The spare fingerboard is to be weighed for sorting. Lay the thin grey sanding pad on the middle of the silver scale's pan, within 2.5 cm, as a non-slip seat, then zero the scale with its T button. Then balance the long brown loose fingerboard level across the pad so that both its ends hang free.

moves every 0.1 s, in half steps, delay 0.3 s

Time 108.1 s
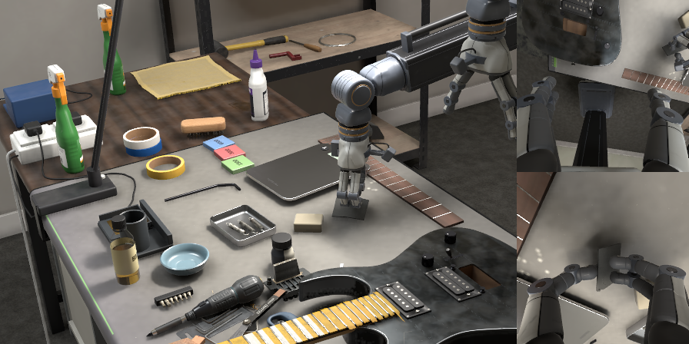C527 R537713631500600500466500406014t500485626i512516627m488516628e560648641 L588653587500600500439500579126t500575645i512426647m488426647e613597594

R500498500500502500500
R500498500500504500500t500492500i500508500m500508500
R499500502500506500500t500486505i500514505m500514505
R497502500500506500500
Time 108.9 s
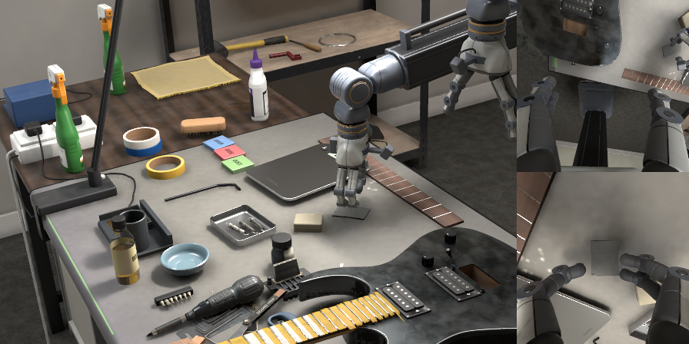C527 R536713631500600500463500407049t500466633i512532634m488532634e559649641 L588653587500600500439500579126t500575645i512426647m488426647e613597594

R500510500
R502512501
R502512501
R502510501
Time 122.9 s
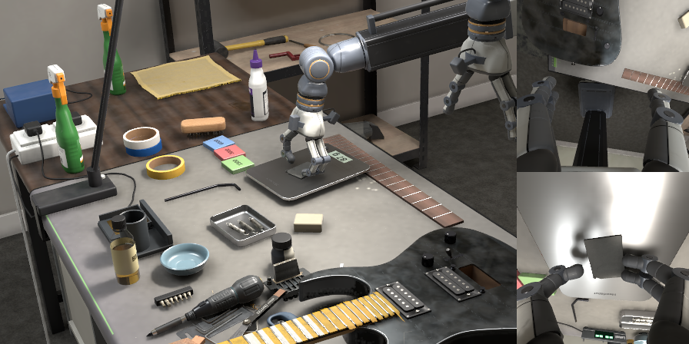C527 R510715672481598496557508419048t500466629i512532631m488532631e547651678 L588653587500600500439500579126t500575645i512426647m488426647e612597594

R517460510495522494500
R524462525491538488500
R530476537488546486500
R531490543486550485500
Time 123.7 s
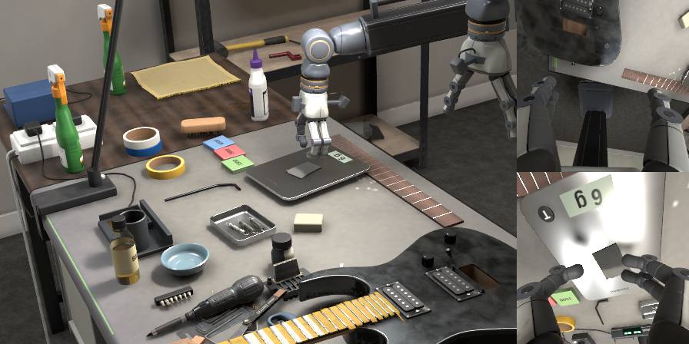C527 R516708679489599493527496404048t500466629i512532631m488532631e548645686 L588653587500600500439500579126t500575645i512426647m488426647e612597594

R524502538490532490500
R518506526494516495500
R511504513498506499500
hold
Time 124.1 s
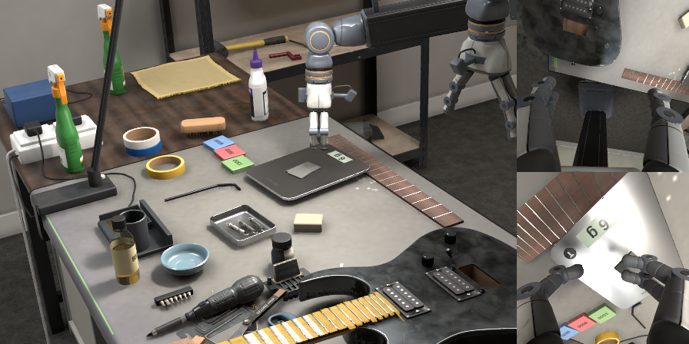C527 R523708689496599485490485402048t500466629i512532631m488532631e551645699 L588653587500600500439500579126t500575645i512426647m488426647e612597594

hold
R501506498
R500514497
R500518497
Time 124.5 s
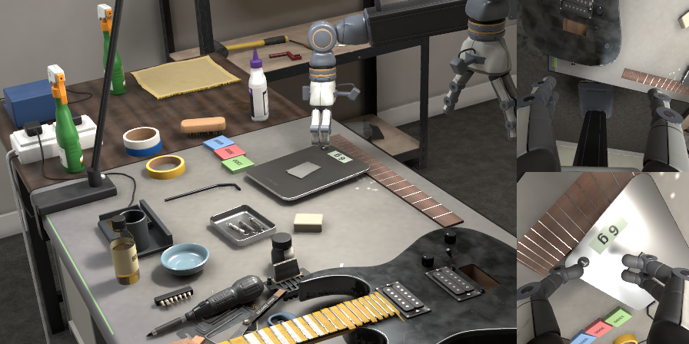C527 R525709692497598483482482403048t500466629i512532631m488532631e552646703 L588653587500600500439500579126t500575645i512426647m488426647e612597594

R500518497
R501514498
R503510500
R503510500
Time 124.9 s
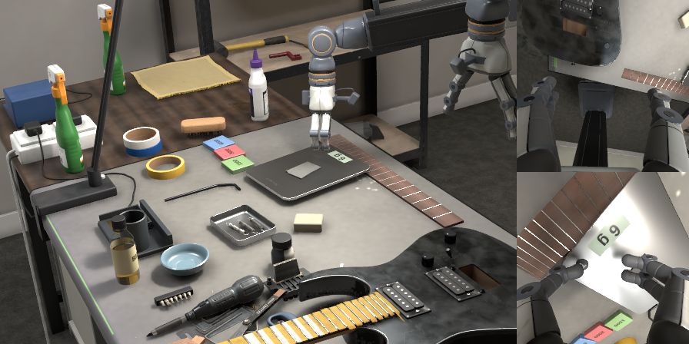C527 R524713692497598483482483403048t500466629i512532631m488532631e552649702 L588653587500600500439500579126t500575645i512426647m488426647e612597594

R503512500t500500501
R504510498
Rt500499503
R502508497
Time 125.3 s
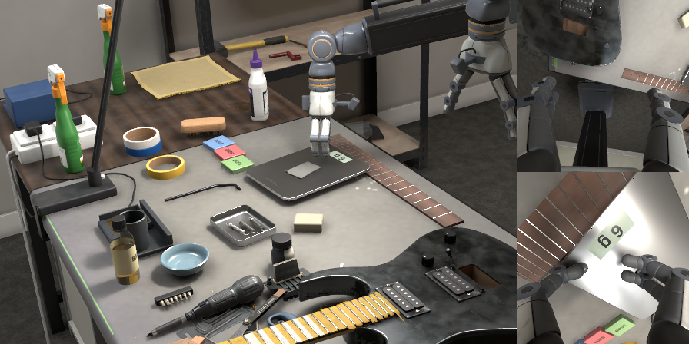C527 R524715692497599483482483403048t500467628i512532631m488532631e551651702 L589653587500600500439500579126t500575645i512426647m488426647e612597594

Rt500498504
R502506497
R502494497t500498504
R504480495498502499500t500496506i500503504m500503504
R517460487500514497500t500492510i500506507m500505507
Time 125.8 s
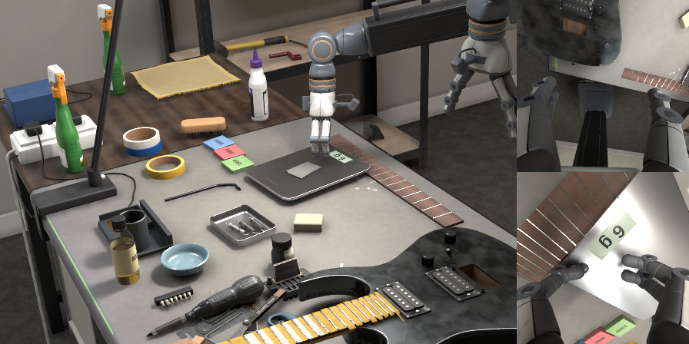C527 R524715692497599484482484403047t500468628i512532631m488532631e551652702 L589653587500600500439500579126t500575645i512426647m488426647e612597594

R532448476502530497500t500494507i500505506m500505506
R553460462505544496500t500498502
R567482450508552496500
R570492445509554494500
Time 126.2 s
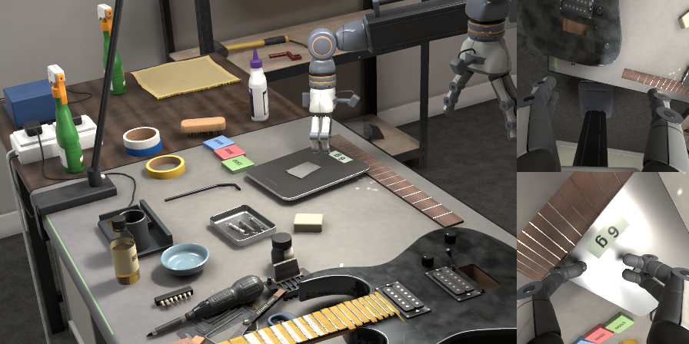C527 R526710690497599485475484404057t500462636i512536635m488536636e555645699 L588653587500600500439500579126t500575645i512426647m488426647e612597594

R570496445508556493500t500501498
R570498445508556493500t500500499
R570498445509556492500t500499500
R567502450508548493500t500500501
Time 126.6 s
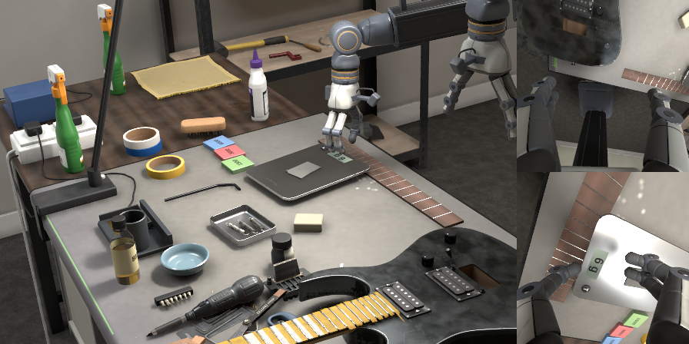C527 R540707679496600492441491420059t500462637i512537637m488537637e569643686 L588653587500600500439500579126t500575645i512426647m488426647e612597594

R556510457506540495500t500500501
R537518473504526498500
R517522487501512498500
R505514496
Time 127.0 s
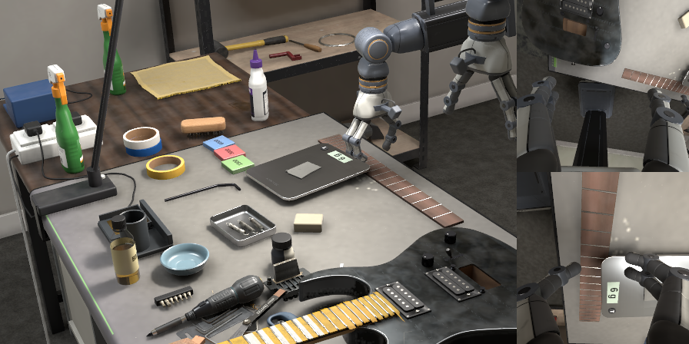C527 R554708668499600499415498447059t500462636i512537637m488537637e580644674 L588653587500600500439500579126t500575645i512426647m488426647e612597594

hold
R502498501500500500500
hold
hold
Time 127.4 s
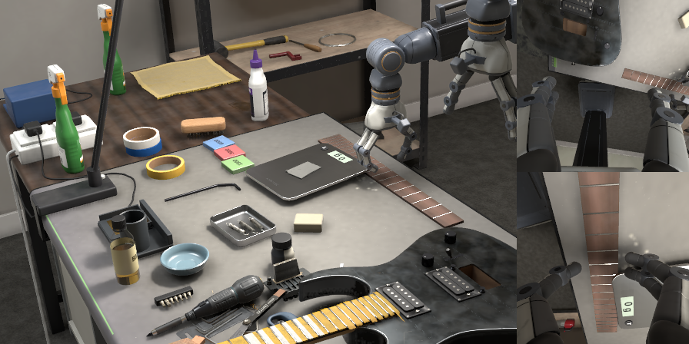C527 R557712666500600500411500455058t500462637i512537637m488537637e581647672 L588653587500600500439500579126t500575645i512426647m488426647e612597594

R503508500502500497500
R501518498503502492500
R498524499503502492500
R500522500502500494500
R502518501
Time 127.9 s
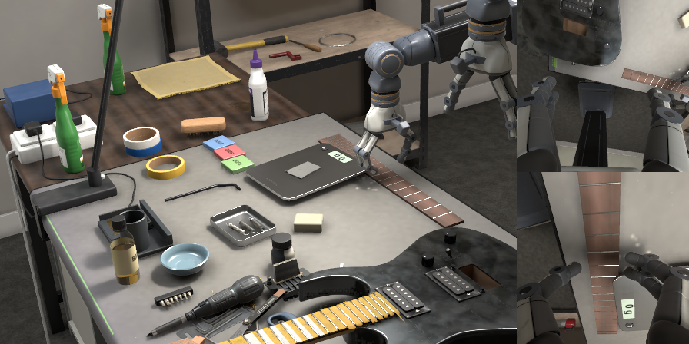C527 R557713666502600501411502455058t500462637i512537637m488537637e581648672 L588653587500600500439500579126t500575645i512426647m488426647e612597594

R502514501t500501498i500498498m500498498
R500510500t500503499i500497500m500497500
R501510498t500501498i500499499m500499499
hold
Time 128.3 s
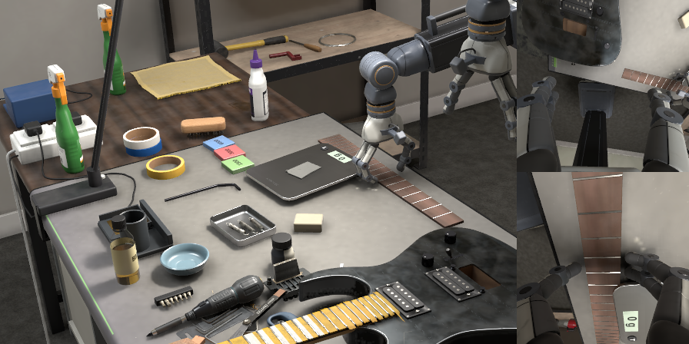C527 R557718666506600502411506456058t500462637i512537637m488537637e578652671 L588653587500600500439500579126t500575645i512426647m488426647e612597594

R504506501t500501498i500497495m500497495
Rt500503495i500496495m500495495
Rt500504495i500495496m500495496
Ri500496498m500495498
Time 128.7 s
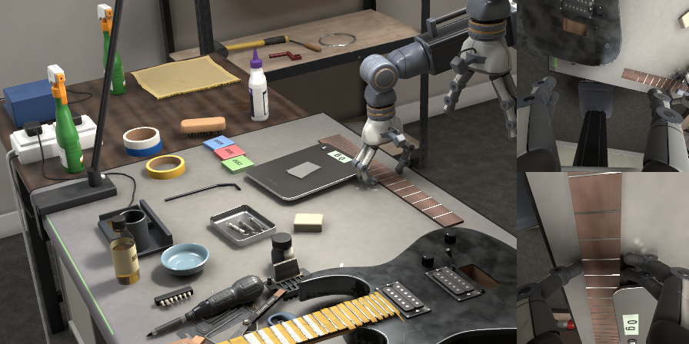C527 R557719665505600502410505456055t500464635i512535635m488535635e577654671 L589653587500600500439500579126t500575645i512426647m488426647e612597594

Rt500502499i500496500
Rt500500501i500495500m500495500
Rt500501502i500499500m500499500
Rt500507500i500496498m500495498
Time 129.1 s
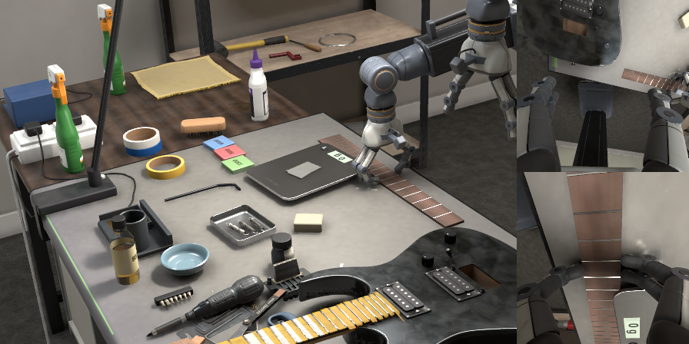C527 R557720666506600502410506456047t500467630i512530631m488530631e577654671 L588653587500600500439500579126t500575645i512426647m488426647e612597594

Rt500512497i500493497m500493497
Rt500513496i500492497m500492497
Rt500513495i500492498m500491498
Rt500514493i500491497m500491497
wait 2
R508498496
R514498491
R518498489
R515496489t500511495i500493498m500493498
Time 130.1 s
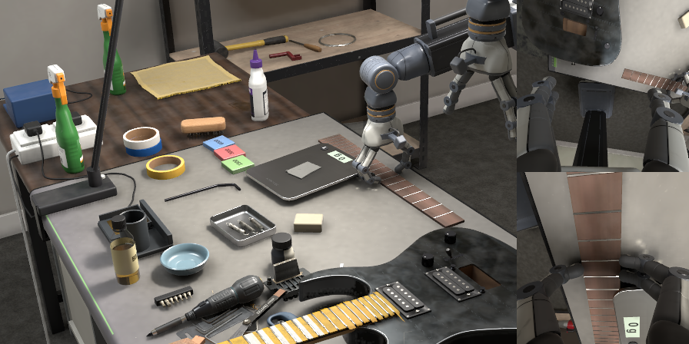C527 R557720666505600502410506456045t500466631i512528630m488529630e577654671 L588653587500600500439500579126t500575645i512426647m488426647e612597594

R509488494t500504499i500498500m500497500
R503482500t500499501i500501500m500501500
R500484507t500498503i500502500m500502500
R495490514t500496506i500504501m500504501
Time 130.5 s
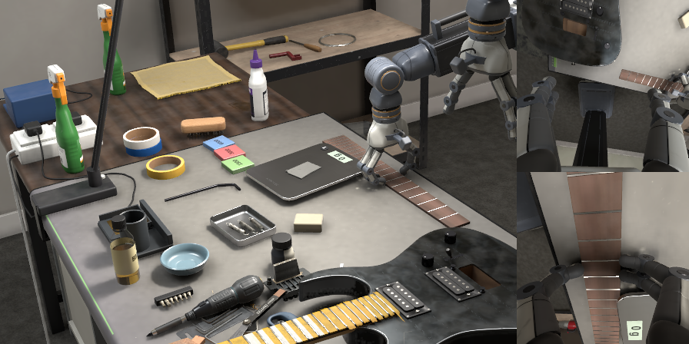C527 R560720663505600502411506456045t500466631i512528630m488529630e580654669 L588653587500600500439500579126t500575645i512426647m488426647e612597594

R494498515501500498500i500508507m500508507
R496504512t500499500i500505504m500505504
R500508507i500504503m500503503
R500510503t500501497
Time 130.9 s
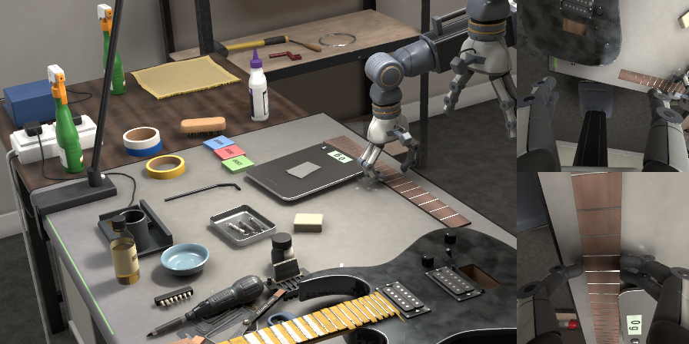C527 R559718665505600502410506456049t500465634i512530631m488530631e580652670 L588653587500600500439500579126t500575645i512426647m488426647e612597594

hold
Rm500501501
Rt500502498i500496496m500496496
Rt500505496m500495496
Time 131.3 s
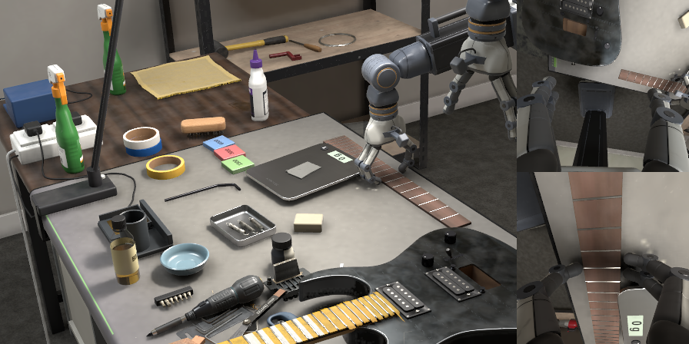C527 R558719666506600503411506456054t500464634i512535635m488535635e579654671 L589653587500600500439500579126t500575645i512426647m488426647e612597594

Ri500495496
R503498500i500496498m500496498
Rt500497502i500495499m500498499
Rt500500502i500498499
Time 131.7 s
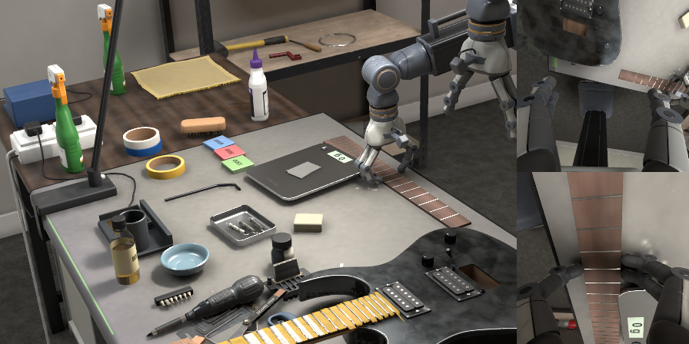C527 R558720666506600503411507456048t500467631i512531631m488531631e579654671 L588653587500600500439500579126t500575645i512426647m488426647e612597594

Rt500506500i500496498m500495498
Rt500506499i500499499m500496499
Rt500504498i500499501m500497500
hold
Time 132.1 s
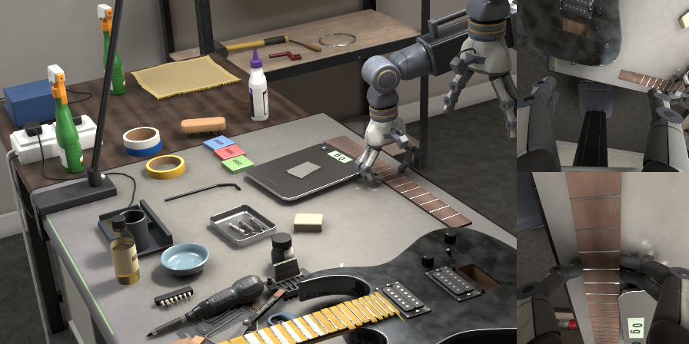C527 R558720666506600503411507456046t500466632i512528630m488529630e579654671 L588653587500600500439500579126t500575645i512426647m488426647e612597594

hold
R502498501
R502494501
R502488501
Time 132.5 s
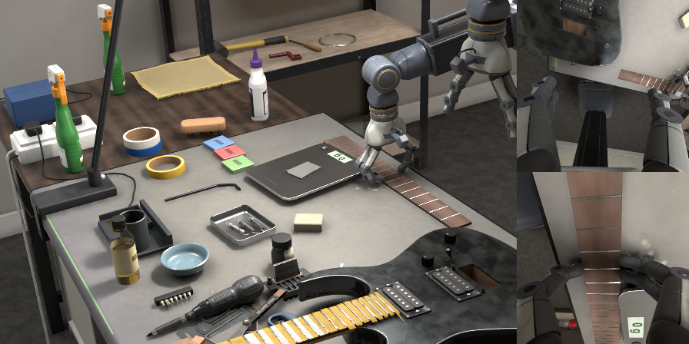C527 R558720666506600503411507456046t500466632i512528630m488529630e579654671 L588653587500600500439500579126t500575645i512426647m488426647e612597594

R502480501t500505497i500498499
R502464501
R497450500500498503500t500505497i500496498m500495498
R475448504498498506500t500505497i500493498m500494498
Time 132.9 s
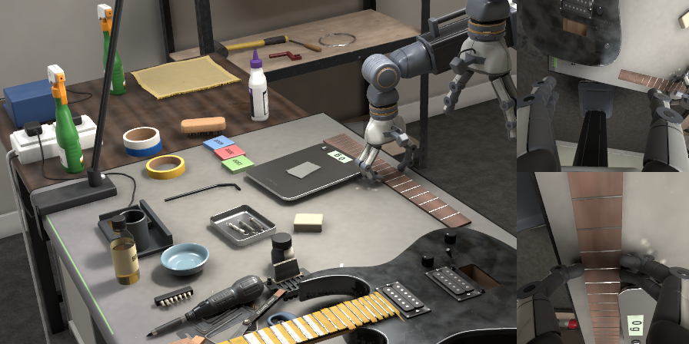C527 R558719666506600503411507456045t500467631i512529631m488529631e579653671 L588653587500600500439500579126t500575645i512426647m488426647e612597594

R450456508495496506500t500504499i500494499m500494499
R437474511494494508500t500502501i500498501m500498501
R458488506t500503502i500497502m500497502
Rt500503501i500497501m500497501
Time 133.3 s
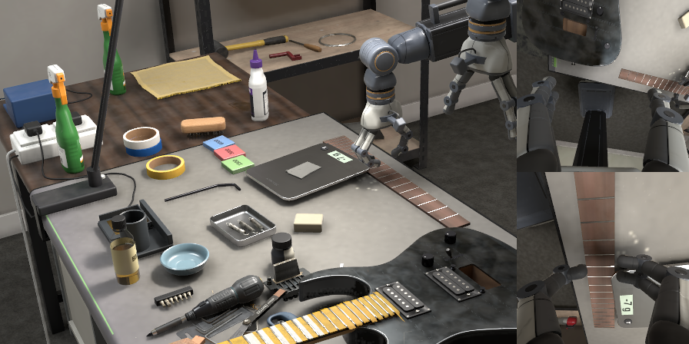C527 R555710667504600502411504455035t500472628i512524629m488524629e578646672 L589653587500600500439500579126t500575645i512426647m488426647e612597594

Rt500504500i500496500m500496500
Rt500504500i500495500m500495500
Rt500504500i500495500m500495500
Rt500504500i500495500m500495500
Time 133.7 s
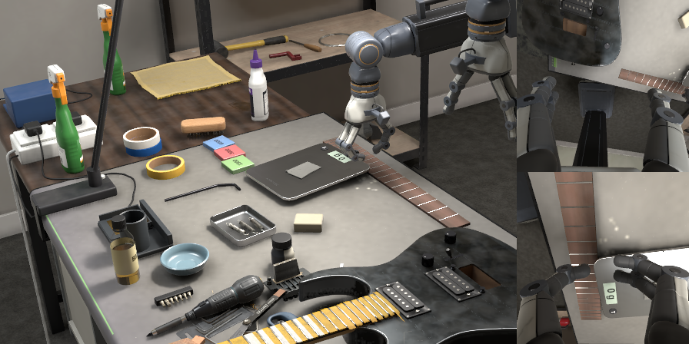C527 R547707668501600500412501453028t500475629i512521631m488521631e571644674 L588653587500600500439500579126t500575645i512426647m488426647e612597594

R500496500t500504500i500495500m500495500
Rt500504500i500495500m500495500
Rt500504500i500495500m500495500
Rt500504500i500495500m500495500
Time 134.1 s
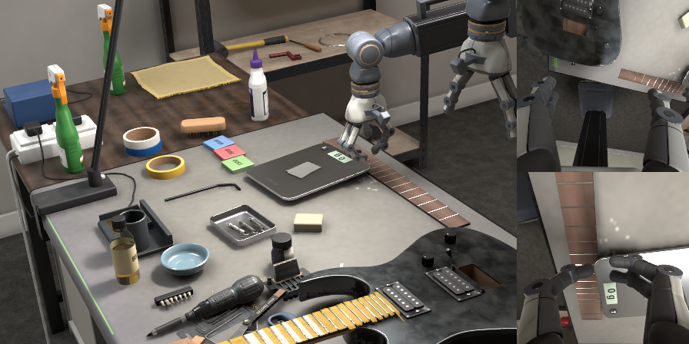C527 R547707668501600500412501453018t500480629i512515630m488515630e571644674 L588653587500600500439500579126t500575645i512426647m488426647e612597594

Rt500504500i500495500m500495500
Rt500504500i500495500m500495500
Rt500505500i500495500m500495500
R504498501t500499500i500504500m500505500
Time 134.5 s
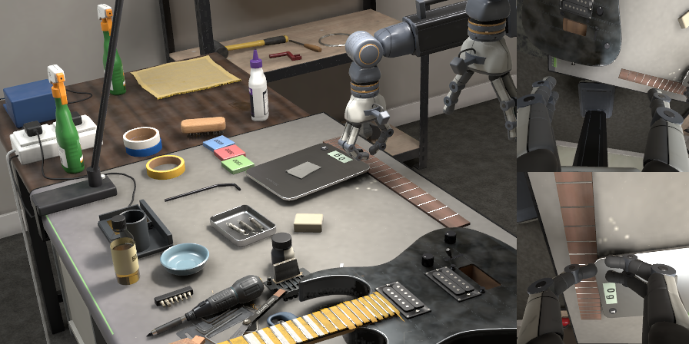C527 R547707668501600500412501453008t500485630i512510631m488510631e571644674 L588653587500600500439500579126t500575645i512426647m488426647e612597594

R510498500t500490500i500515500m500515500
R516498499t500481500i500523500m500523500
R525500496500502500500t500478505i500525505m500523505
R535502496t500484504m500518504
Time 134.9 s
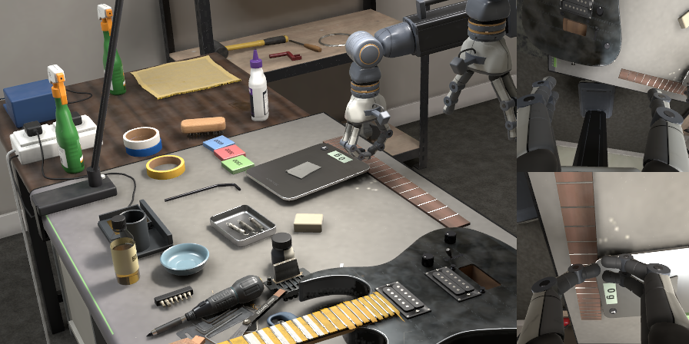C527 R547708668501600500412501453003t500487630i512508631m488508631e571644674 L588653587500600500439500579126t500575645i512426647m488426647e612597594

R541508495500502500500m500511504
R542516496500502500500m500505501
R532524496499504502500
R518528499
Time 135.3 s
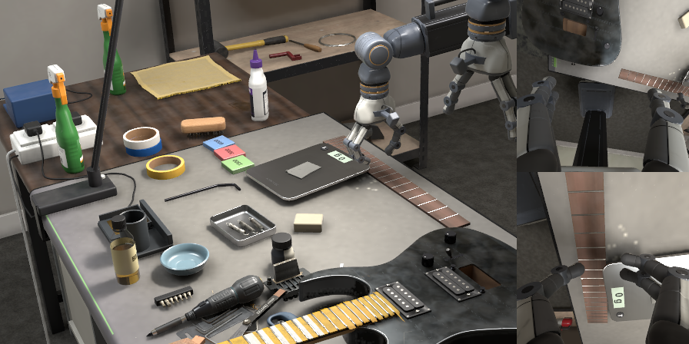C527 R554709667501600500411501454052t500465634i512534635m488534635e578645673 L588653587500600500439500579126t500575645i512426647m488426647e612597594

R508524499
R503516500
R500508500
hold
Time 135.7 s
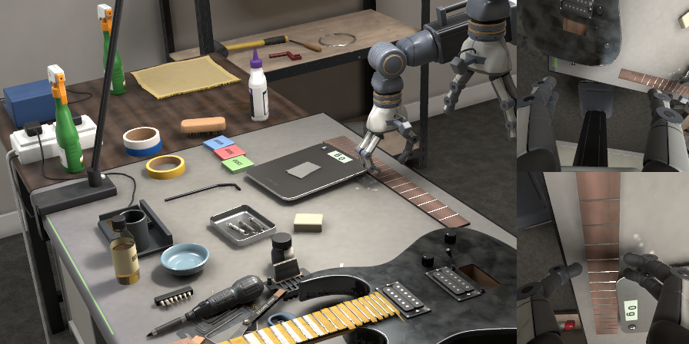C527 R558714667500600499411500455055t500464634i512535636m488535635e582648673 L588653587500600500439500579126t500575645i512426647m488426647e612597594

hold
hold
R503506500
R503514500
R503514500
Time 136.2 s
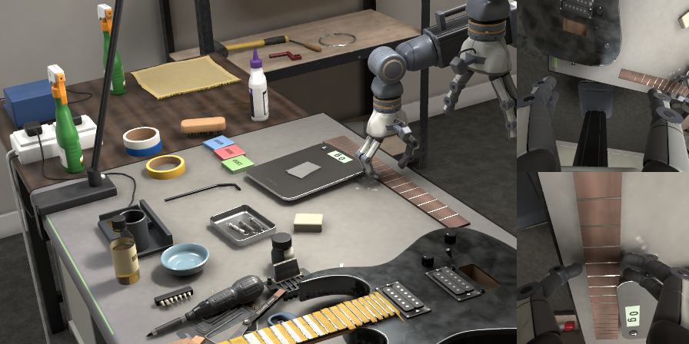C527 R558716666500600499411500455055t500464634i512535636m488535635e582651673 L588653587500600500439500579126t500575645i512426647m488426647e612597594

R502510501
R502506501
R502504501
Ri500501500
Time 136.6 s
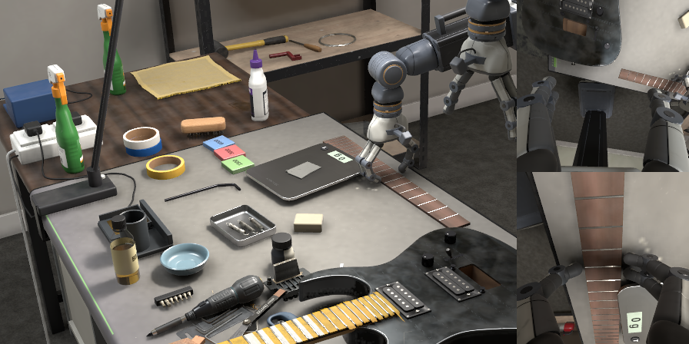C527 R558719666500600499411500455055t500464634i512535636m488535635e582653673 L588653587500600500439500579126t500575645i512426647m488426647e612597594

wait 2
R502498501t500503496i500497496m500497496
R502496501t500505498i500496499m500496499
Rt500511497i500492498m500492498
R503498500t500510498i500493499m500492499
Rt500497501i500502500m500502500
Rt500499501i500500499m500500499
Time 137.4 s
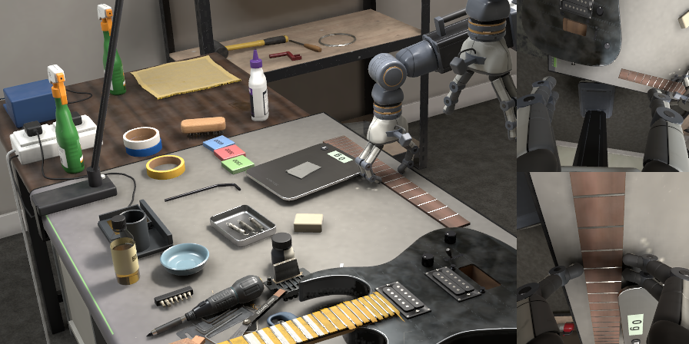C527 R558720666500600499411500455048t500467631i512532633m488533633e582654673 L588653587500600500439500579126t500575645i512426647m488426647e612597594

hold
Rt500501499i500499498m500498498
Rt500502498
hold
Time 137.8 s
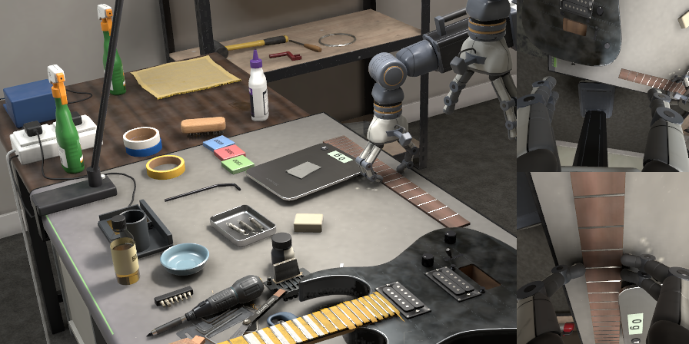C527 R558720666500600499411500455047t500468632i512531633m488531632e582654673 L588653587500600500439500579126t500575645i512426647m488426647e612597594

Rt500503498i500497499m500497499
Rt500503498i500497499
hold
Rt500503498
R502496501t500504498
Ri500496499m500496499
R502494501
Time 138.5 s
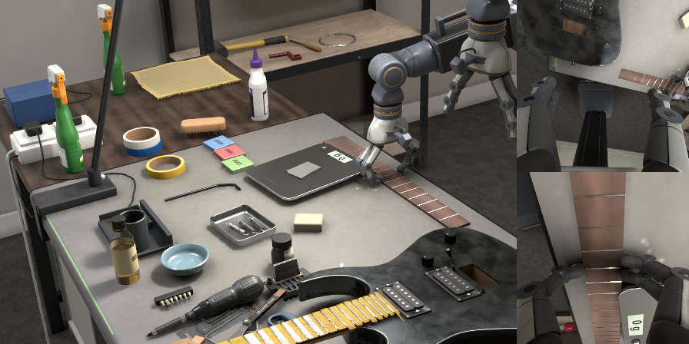C527 R558720666500600499411500455046t500468630i512530631m488531631e582654673 L588653587500600500439500579126t500575645i512426647m488426647e612597594

Rt500506498i500495498
hold
Rt500507497i500494497m500495498
hold
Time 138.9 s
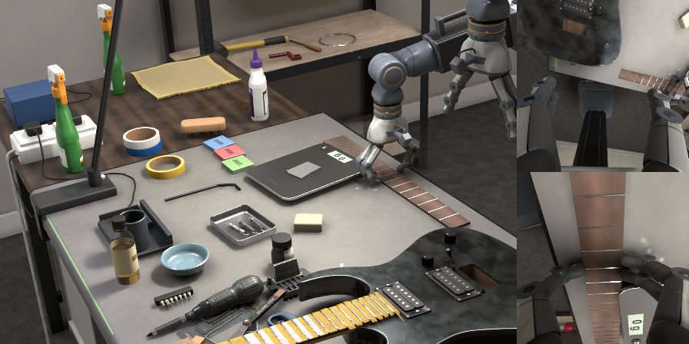C527 R558720667500600499411500455046t500468630i512530631m488531631e582653673 L588653587500600500439500579126t500575645i512426647m488426647e612597594

hold
R504496501t500509496i500493497m500493498
R508496503
R512494504
R514494505t500510496i500491497m500492498
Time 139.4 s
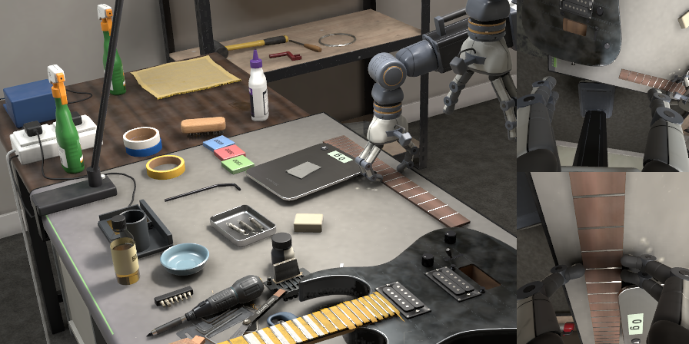C527 R558720667500600499411500455046t500468630i512530631m488531631e582653673 L588653587500600500439500579126t500575645i512426647m488426647e612597594

R511494505
R508492503
R504486501t500512495i500490496m500491497
R503480500
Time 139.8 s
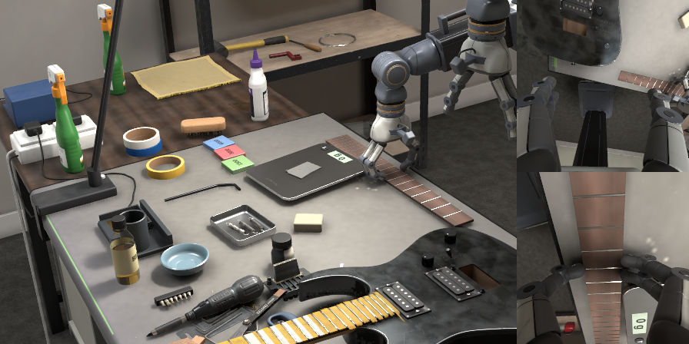C527 R560719667500600499411500455046t500468630i512530631m488531631e584653674 L588653587500600500439500579126t500575645i512426647m488426647e612597594

R502468501
R499458502502500501500
R482454504500500503500
R460456503498498503500
